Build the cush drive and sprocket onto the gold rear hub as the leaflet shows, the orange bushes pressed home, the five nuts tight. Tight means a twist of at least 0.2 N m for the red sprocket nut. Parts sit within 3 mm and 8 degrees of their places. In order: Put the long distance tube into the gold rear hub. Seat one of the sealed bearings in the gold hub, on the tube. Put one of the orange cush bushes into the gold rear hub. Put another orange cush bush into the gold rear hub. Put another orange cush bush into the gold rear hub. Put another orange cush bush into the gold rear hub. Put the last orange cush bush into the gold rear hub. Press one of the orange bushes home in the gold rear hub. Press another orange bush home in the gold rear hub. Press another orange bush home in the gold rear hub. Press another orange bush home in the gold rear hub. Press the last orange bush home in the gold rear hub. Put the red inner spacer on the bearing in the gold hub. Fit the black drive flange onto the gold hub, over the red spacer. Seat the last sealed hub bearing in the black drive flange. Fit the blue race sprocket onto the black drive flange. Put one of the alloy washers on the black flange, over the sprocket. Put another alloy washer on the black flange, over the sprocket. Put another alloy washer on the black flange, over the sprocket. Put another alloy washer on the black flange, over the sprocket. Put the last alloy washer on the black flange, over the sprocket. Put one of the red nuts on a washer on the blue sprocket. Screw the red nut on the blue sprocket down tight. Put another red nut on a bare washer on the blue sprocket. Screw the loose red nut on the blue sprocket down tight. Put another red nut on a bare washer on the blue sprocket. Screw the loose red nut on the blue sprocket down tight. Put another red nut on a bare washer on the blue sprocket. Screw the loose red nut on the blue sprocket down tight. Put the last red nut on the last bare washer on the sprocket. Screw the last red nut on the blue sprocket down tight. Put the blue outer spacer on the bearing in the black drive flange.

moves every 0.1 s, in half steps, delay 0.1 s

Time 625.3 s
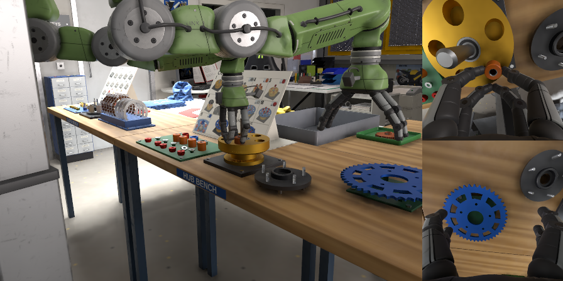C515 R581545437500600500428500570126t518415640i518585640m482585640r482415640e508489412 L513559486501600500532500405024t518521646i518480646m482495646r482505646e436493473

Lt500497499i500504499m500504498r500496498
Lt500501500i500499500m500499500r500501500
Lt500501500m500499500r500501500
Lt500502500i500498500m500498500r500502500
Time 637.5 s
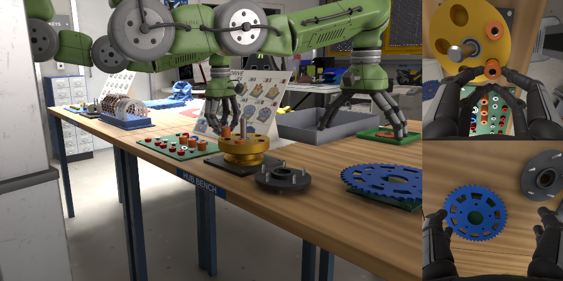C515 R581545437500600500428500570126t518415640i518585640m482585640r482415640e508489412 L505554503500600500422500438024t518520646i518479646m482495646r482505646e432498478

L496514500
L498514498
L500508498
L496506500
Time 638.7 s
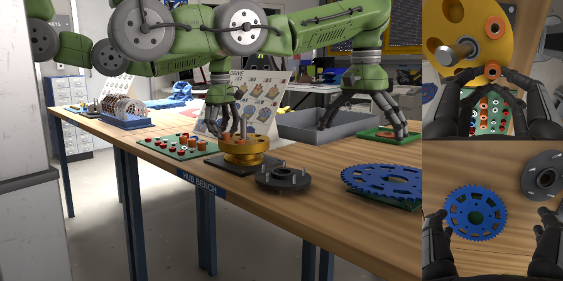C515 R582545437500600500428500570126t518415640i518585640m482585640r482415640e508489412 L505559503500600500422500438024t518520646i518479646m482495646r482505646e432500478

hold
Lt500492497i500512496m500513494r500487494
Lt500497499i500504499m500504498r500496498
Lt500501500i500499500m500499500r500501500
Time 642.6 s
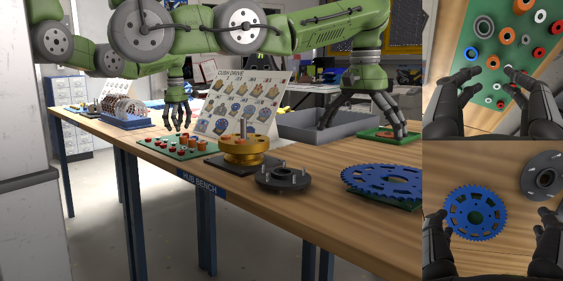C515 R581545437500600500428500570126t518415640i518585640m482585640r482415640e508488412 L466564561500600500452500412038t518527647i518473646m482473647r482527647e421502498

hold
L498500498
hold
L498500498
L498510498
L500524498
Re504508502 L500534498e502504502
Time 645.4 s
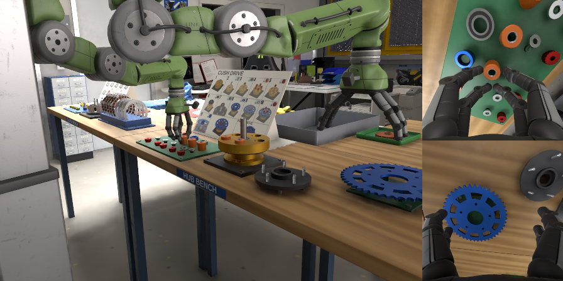C515 R581545437500600500428500570126t518415640i518585640m482585640r482415640e508489412 L467574561500600500452500412029t518521646i518476647m482493647r482507647e421504498

Lt500496500i500505500m500503500r500497500
Lt500498500i500502500m500503499r500496499
Lt500494498i500508498m500509496r500491496
Lt500490496i500516494m500516492r500484492
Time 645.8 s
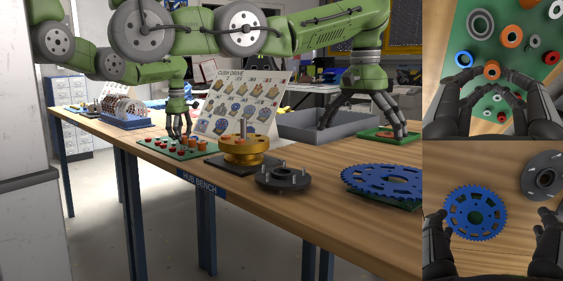C515 R581545437500600500428500570126t518415640i518585640m482585640r482415640e508489412 L467574561500600500452500412027t518520647i518477647m482493647r482506647e421504498

Lt500489496i500517494m500516492r500484492
Li500517494m500517492r500483492
hold
Lt500489496
hold
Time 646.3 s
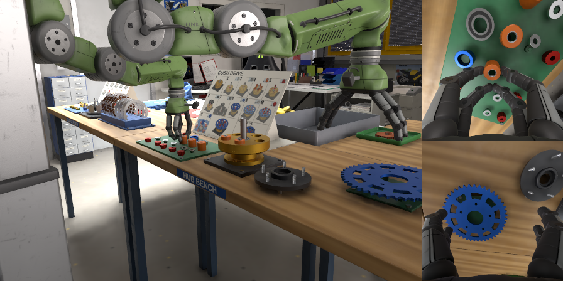C515 R581545437500600500428500570126t518415640i518585640m482585640r482415640e508489412 L467574561500600500452500412024t518519646i518479646m482494646r482505646e421504498

hold
L502476496500502500500
L508454490500506500500
L532442474500516500500
L556444456500526500500
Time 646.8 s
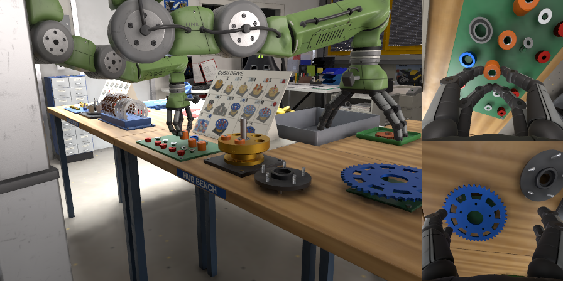C515 R581545437500600500428500570126t518415640i518585640m482585640r482415640e508489412 L470566558500600500447500415024t518519646i518479646m482495646r482505646e422502497

L572452445500534500500
L577462441498536500500
L581464439498538500500
L581466439500538500500
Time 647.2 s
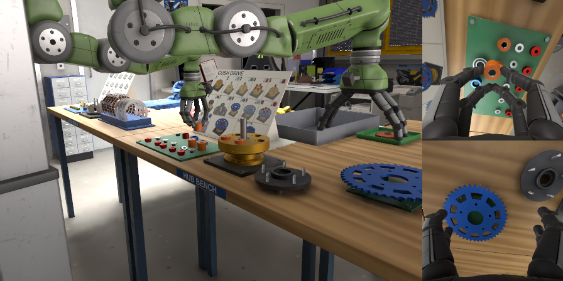C515 R581545437500600500428500570126t518415640i518585640m482585640r482415640e508489412 L487557546500600500426500432024t518519646i518479646m482494646r482505646e429497494

L579468441500538500500
L577466441498538500500
L577468439498536498500
L579472439500536498500
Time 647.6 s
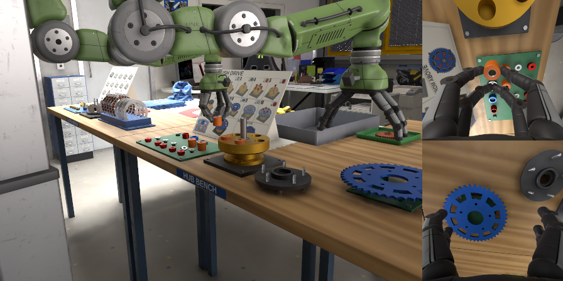C515 R581545437500600500428500570126t518415640i518585640m482585640r482415640e508489412 L504550533500600500410500456024t518519646i518479646m482494646r482505646e439493492

L579484439500538498500
L575498441500538498500
L568512447498532500500
L562516453498528498500
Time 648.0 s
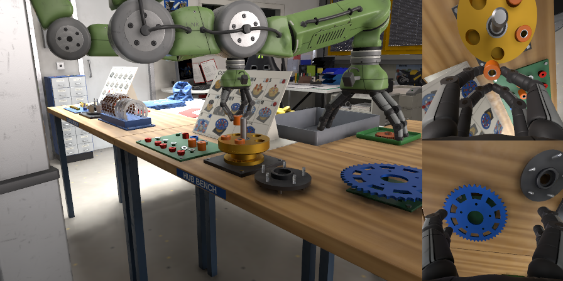C515 R582545437500600500428500570126t518415640i518585640m482585640r482415640e508489412 L521550520499600500402499481024t518519646i518479646m482494646r482505646e450489489

L550518464500524498500
L538516470500520498500
L526510478500514498500
L514504486500508498500
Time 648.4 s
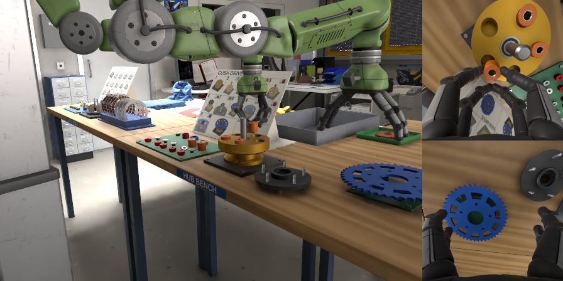C515 R582545437500600500428500570126t518415640i518585640m482585640r482415640e508489412 L531554513499600500400499497024t518519646i518479646m482494646r482505646e458487488

L504502494500504498500
L500500498
hold
hold
hold
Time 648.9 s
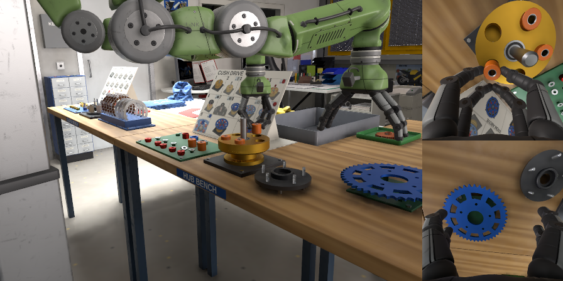C515 R582545437500600500428500570126t518415640i518585640m482585640r482415640e508489412 L532554512500600500400500498024t518519646i518479646m482494646r482505646e458487487

hold
hold
L494498500
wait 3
L498504500
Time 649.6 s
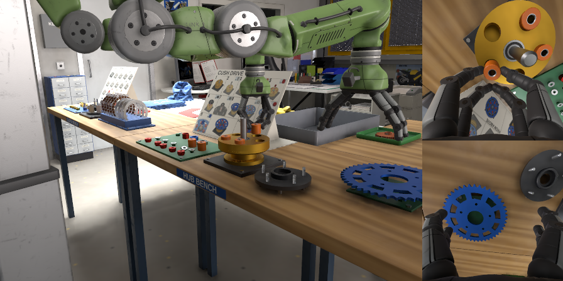C515 R581545437500600500428500570126t518415640i518585640m482585640r482415640e508489412 L532554512500600500400500498024t518519646i518479646m482494646r482505646e458487487

L498510500
L496512498
L496510496
L496506498
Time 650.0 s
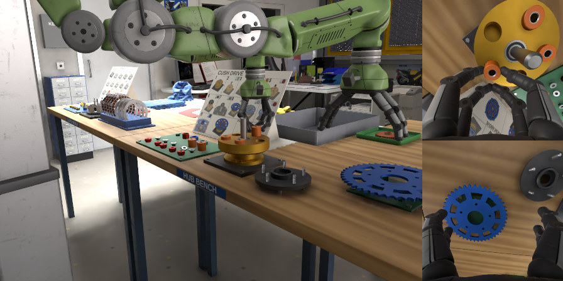C515 R582545437500600500428500570126t518415640i518585640m482585640r482415640e508489412 L532557512500600500400500498024t518519646i518479646m482494646r482505646e458488487

L496502502
L496504506
L496504506
L496502502
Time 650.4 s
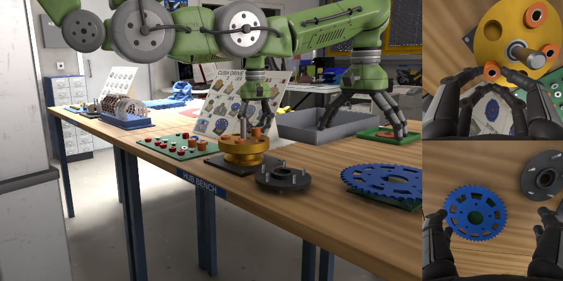C515 R581545437500600500428500570126t518415640i518585640m482585640r482415640e508489412 L532558513500600499400500498024t519519646i518478646m482494646r482505646e459488488

L496502498
L496502498
L496502498
hold
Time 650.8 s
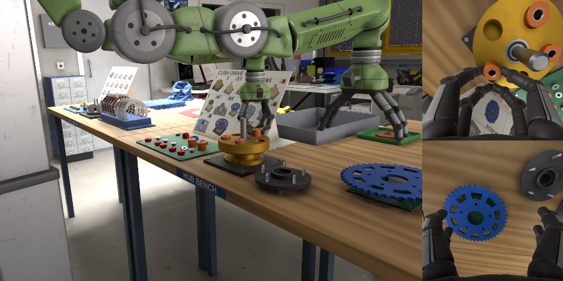C515 R582545437500600500428500570126t518415640i518585640m482585640r482415640e508489412 L532558512500600500400500498024t519519646i518478646m482494646r482505646e458489487

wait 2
Lt500495498i500508498m500509496r500492496
Lt500499500i500501500m500501500r500499500
Lt500501500i500499500m500499500r500501500
Lt500502500i500499500m500498500r500501500
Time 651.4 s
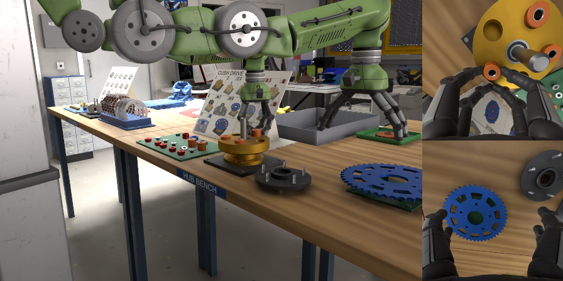C515 R582545437500600500428500570126t518415640i518585640m482585640r482415640e508489412 L532559512500600500400500498026t519520646i518477647m482494647r482506647e458489487

Lt500502500i500498500m500498500r500502500
Lt500503500i500498500m500498500r500502500
Lt500508500i500492500m500488500r500512500
Lm500482500r500519500
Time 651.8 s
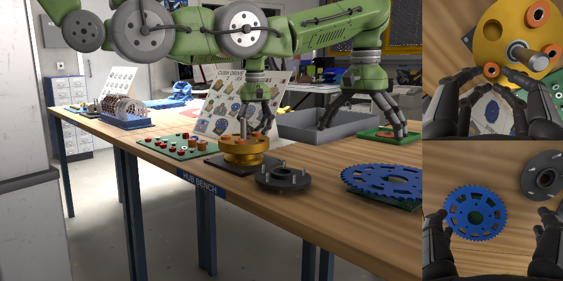C515 R581545437500600500428500570126t518415640i518585640m482585640r482415640e508489412 L532559512500600500400500498032t519523646i518475647m482491647r482509647e458489487

Lt500504500i500495500
Lt500499500i500499500
Li500502500m500495500
Li500504500
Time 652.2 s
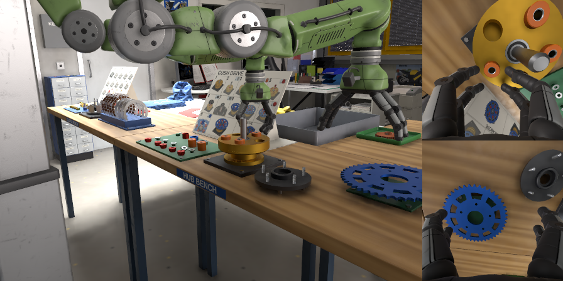C515 R582545437500600500428500570126t518415640i518585640m482585640r482415640e508489412 L532559512500600500400500498042t519528646i518469647m482474647r482526647e458489487

L494486500500502500500
L490464502
L472450514500510500500
L448450530500522500500
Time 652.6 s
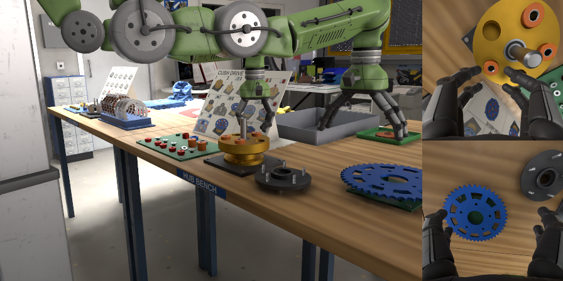C515 R582545437500600500428500570126t518415640i518585640m482585640r482415640e508489412 L531554513500600500400500500038t519527646i518473647m482473647r482527647e456488488

L426462543500532500500
L414476551500538500500
L412496555500540502500
L412518555500538502500
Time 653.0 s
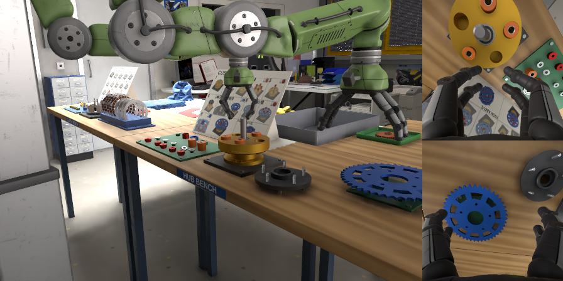C515 R581545437500600500428500570126t518415640i518585640m482585640r482415640e508489412 L515547523501600500403501524038t519527646i518473647m482473647r482527647e444492490

L418538551500536502500
L422554545500534502500
L434556539500530502500
L444550532500524502500
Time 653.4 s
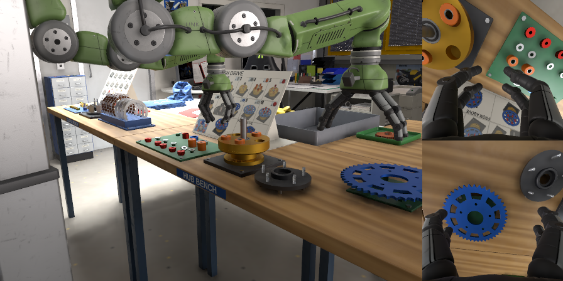C515 R581545437500600500428500570126t518415640i518585640m482585640r482415640e508489412 L499556533500600499413500549038t519527646i518473647m482473647r482527647e434500491

L458536524500518500500
L470526514500512500500
L482514508502508500500
L492506504
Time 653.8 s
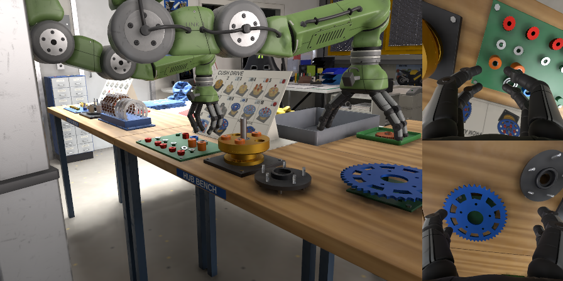C515 R581545437500600500428500570126t518415640i518585640m482585640r482415640e508489412 L491563538500600499420500559038t519527646i518473647m482473647r482527647e430504491

hold
hold
hold
hold
L498512498
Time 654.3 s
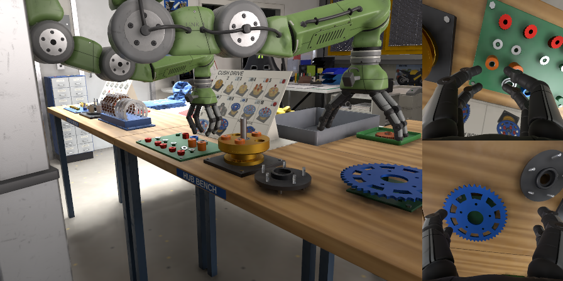C515 R581545437500600500428500570126t518415640i518585640m482585640r482415640e508489412 L491564539500600500420500560038t519527646i518473647m482473647r482527647e430504491

L498526496
L498536496
L498538498
L498532500
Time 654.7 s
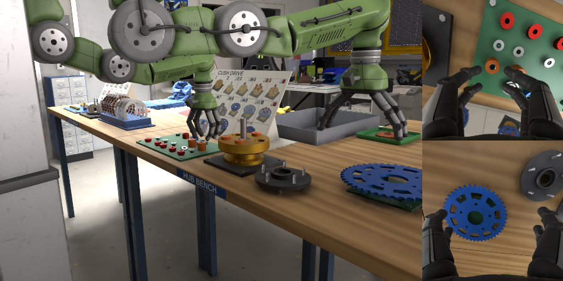C515 R581545437500600500428500570126t518415640i518585640m482585640r482415640e508489412 L491570538499600500420500560038t519527646i518473647m482473647r482527647e430507491

L498520500
hold
L496502498
hold
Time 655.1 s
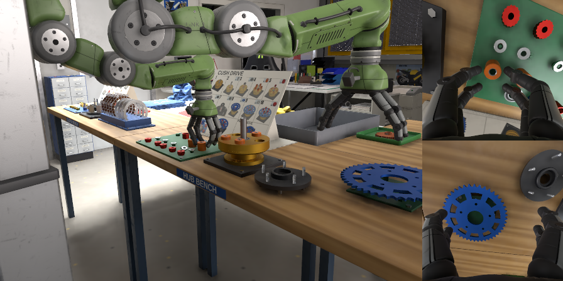C515 R581545437500600500428500570126t518415640i518585640m482585640r482415640e508489412 L491574538500600500420500560038t519527646i518473647m482473647r482527647e430508491

Lt500498500i500503500m500504500r500496500
Lt500496500i500505500m500506500r500494500
Lt500496500i500505500
Lt500496500i500505500m500506500r500494500
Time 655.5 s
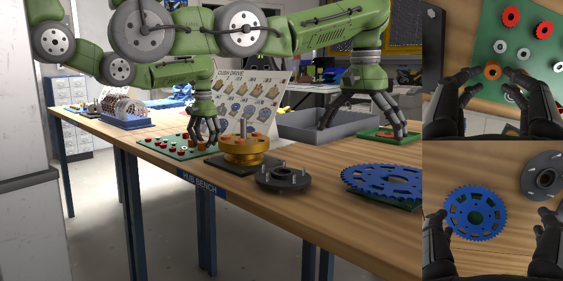C515 R581545437500600500428500570126t518415640i518585640m482585640r482415640e508489412 L491574538500600500420500560032t519524646i518476647m482477647r482523647e430508491

Lt500496500i500505500m500506500r500494500
Lt500496500i500505500m500506500r500494500
Lt500501500i500500499m500506500r500494500
Lt500501500m500506500r500494500
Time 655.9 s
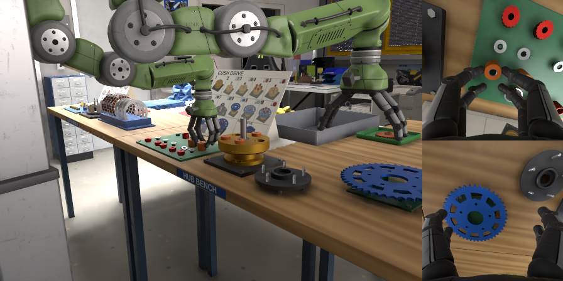C515 R581545437500600500428500570126t518415640i518585640m482585640r482415640e508489412 L491574538500600500420500560027t519521647i518479647m482483647r482517647e430508491

Lm500506500r500494500
Lm500506500r500494500
Li500499501m500506500r500494500
Lm500506500r500494500
